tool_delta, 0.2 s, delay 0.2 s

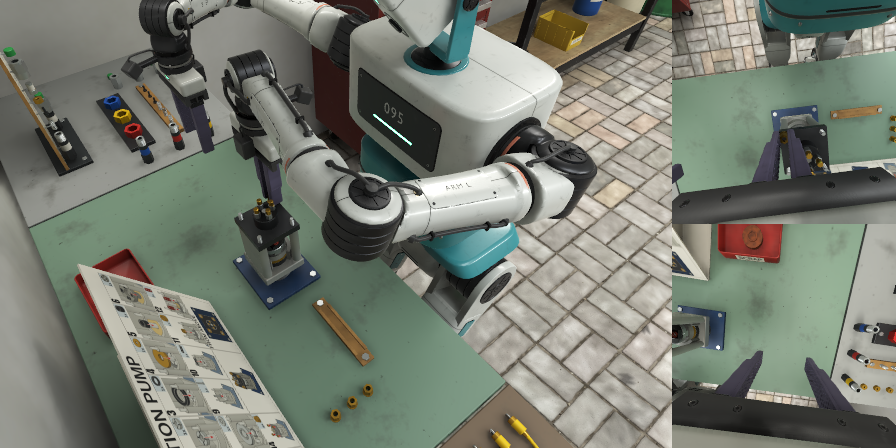R -306 623 785, 0 100 0, -60 0 80, 77. L -132 631 615, 0 100 1, 62 0 -78, 14. Base. Camera 815, -1 76 65, 100 1 0

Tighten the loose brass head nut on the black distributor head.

R500500500500500500500 L496501500500499608486 B500500500
